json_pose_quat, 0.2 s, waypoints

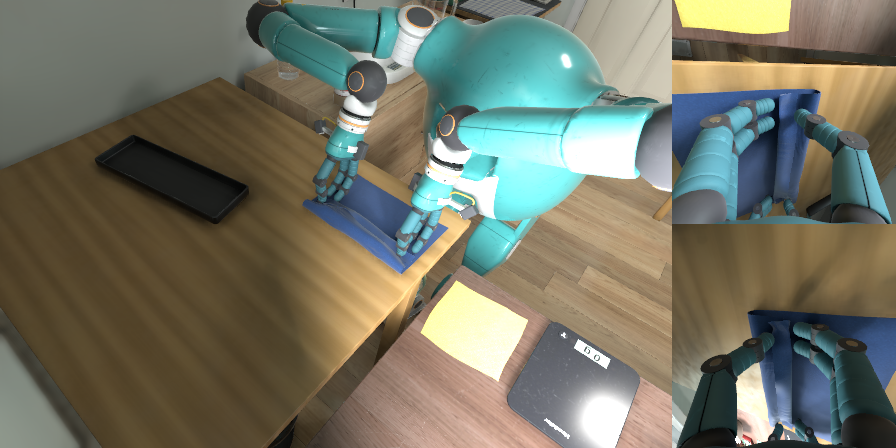R 435 -101 23, 35 4 -94, -93 -13 -35, 21, tips 0 -20 146, 12 18 147, -12 19 147. L 406 94 22, 36 5 -93, 92 15 36, 21, tips 0 20 145, 12 -18 146, -12 -18 146. Base. Camera 864 375 622, -47 -49 -73, -76 64 6
{"right": {"position": [0.435, -0.101, 0.023], "rotation": [0.134, -0.744, 0.644, -0.120], "gripper": 0.021, "thumb": [0.000, -0.020, 0.146], "index": [0.012, 0.018, 0.147], "middle": [-0.012, 0.019, 0.147]}, "left": {"position": [0.406, 0.094, 0.022], "rotation": [0.121, 0.639, 0.747, 0.139], "gripper": 0.021, "thumb": [0.000, 0.020, 0.145], "index": [0.012, -0.018, 0.146], "middle": [-0.012, -0.018, 0.146]}, "base": [0.000, 0.000, 0.000]}

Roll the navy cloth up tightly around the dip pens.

{"right": {"position": [0.434, -0.101, 0.024], "rotation": [0.132, -0.744, 0.644, -0.115], "gripper": 0.022, "index": [0.012, 0.019, 0.147]}, "left": {"rotation": [0.119, 0.639, 0.748, 0.135], "gripper": 0.023, "thumb": [0.000, 0.021, 0.145], "index": [0.012, -0.019, 0.146], "middle": [-0.012, -0.019, 0.146]}}
